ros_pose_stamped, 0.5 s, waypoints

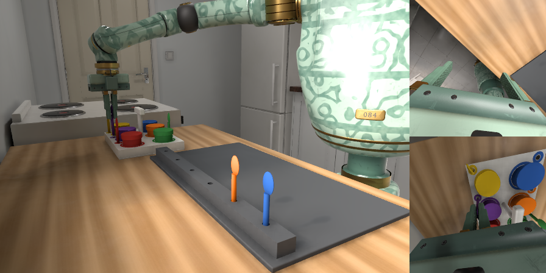R 324 -672 96, 1 0 -100, -89 46 -1, 7. L 469 279 188, 0 0 -100, 0 -100 0, 110. Base. Camera 906 28 234, -82 -52 -24, -53 85 -2
right_pose: {position: {x: 0.3238, y: -0.6725, z: 0.0963}, orientation: {x: -0.518, y: 0.855, z: -0.001, w: 0.005}}
right_gripper: {position: 0.0065}
left_pose: {position: {x: 0.4693, y: 0.2786, z: 0.1876}, orientation: {x: 1.000, y: 0.000, z: 0.000, w: 0.000}}
left_gripper: {position: 0.1100}
base: {forward: 0.0000, left: 0.0000, turn_left: 0.000}

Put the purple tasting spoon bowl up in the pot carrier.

right_pose: {position: {x: 0.3238, y: -0.6725, z: 0.0863}, orientation: {x: -0.519, y: 0.855, z: -0.001, w: 0.005}}
right_gripper: {position: 0.0042}
left_pose: {position: {x: 0.4695, y: 0.2786, z: 0.1876}, orientation: {x: 1.000, y: 0.000, z: 0.000, w: 0.000}}
base: {forward: 0.0005, left: -0.0001, turn_left: 0.000}
